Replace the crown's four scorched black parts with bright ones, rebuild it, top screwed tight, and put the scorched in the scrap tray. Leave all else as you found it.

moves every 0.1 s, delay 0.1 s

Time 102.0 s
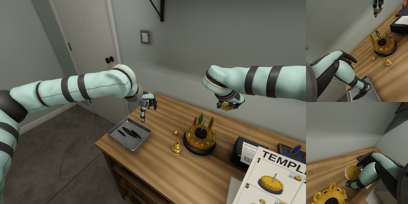C536 R579580354503593537600500492030t513509605i513567606m505536556e593522276 L501586350509599494455499411048t513502605i513419605m505463562e416548317 E515531

R542465488500491500500 L557513509500467492500
R540467488500491499500 L557513509501467492500
R532474490500493499500 L558513508501467491500
R522482493500496500500 L557514508502467491500
R510490497 L556514509504468492500
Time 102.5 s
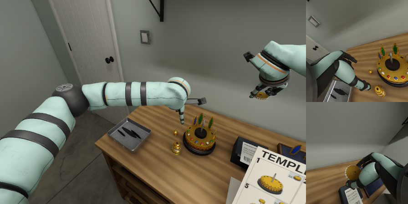C536 R598565349498593538600500507030t513509605i513567606m505536556e606516263 L530593355524597501510499400048t513502605i513419605m505463562e447550322 E515531

R502496499 L554513509505469492500
L542510506504475493500
L529506502504483495500
L514501500503491498500
hold
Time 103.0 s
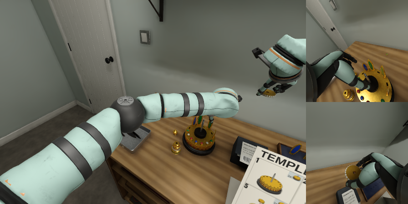C536 R600563349497593537600500508030t513509605i513567606m505536556e606516261 L555600360530593520556499417048t513502605i513419605m505463562e483554311 E515531

L498499499
hold
hold
hold
R498498499
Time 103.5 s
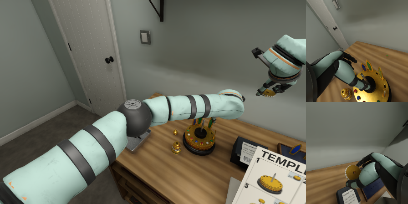C536 R601563349497593537600500508030t513509605i513567606m505536556e607516261 L557600360530593522558500419048t513502605i513419605m505463562e486554309 E515531

L497498499
hold
R498498499500499500500
hold
hold
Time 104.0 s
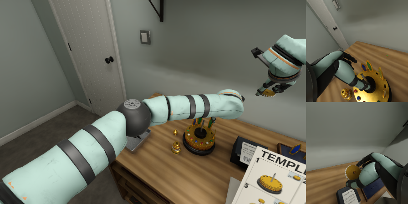C536 R600563349497593537600500509030t513509605i513567606m505536556e607516261 L556600360530593522558500419048t513502605i513419605m505463562e485554310 E515531

L498510498
R498498499 L498521498
L498528498
L498532499
L498533499
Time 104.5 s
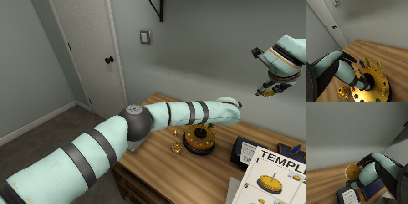C536 R600563349496593537600500509030t513509605i513567606m505536556e607516261 L556609360530593522558500419048t513502605i513419605m505463562e486559309 E515531

L498532498
L498528498e506514493
L498522499e506510493
L498512499500500499500
hold
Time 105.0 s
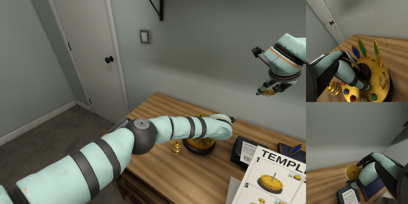C536 R600563349496593537600500509030t513509605i513567606m505536556e607515261 L556626360530593522558500419048t513502605i513419605m505463562e489567305 E515531

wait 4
L498498499
hold
hold
Lt500498500i500504500
Lt500496500i500506500
Li500506500
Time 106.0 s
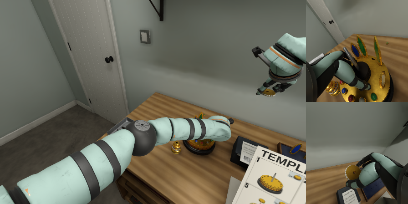C536 R600563349496593537600500509030t513509605i513567606m505536556e607515261 L556627360530593522558500419047t513501605i513420605m505463562e489568305 E515531

Lt500497500i500506500
Lt500497499i500506500
Lt500497500i500506500
Lt500497500i500501500
Lt500496500
hold
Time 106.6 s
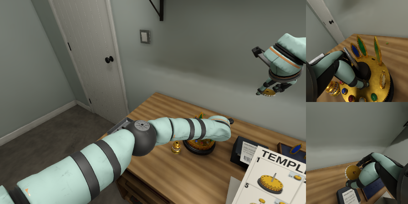C536 R600563349496593537600500509030t513509605i513567606m505536556e607515261 L556627360530593522558500419037t513495605i513428605m505463562e489568305 E515531

Lt500499500i500504500
Lt500496500i500509500m500500498
Lt500492500i500512500m500500497
L498496499
L498487498t501490500i501511499m500500497
L498477498
